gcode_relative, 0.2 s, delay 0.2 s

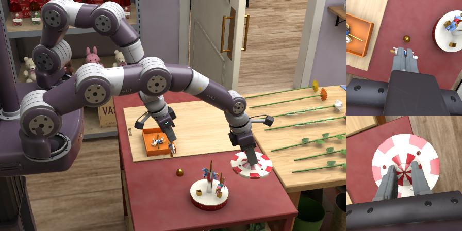R 689 -141 224, 35 -4 -93, -10 -100 1, 28. L 456 76 178, 35 8 -93, 21 -98 0, 4. Base. Camera 253 -1186 1093, 14 83 -54, 99 -16 1

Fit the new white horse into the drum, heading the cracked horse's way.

T1 G91 G1 X0.0 Y-0.3 Z0.0 A0.0 B0.0 C0.0 S18.4
T2 G91 G1 X6.1 Y-46.5 Z-1.7 A-0.1 B-0.2 C1.1 S0.4
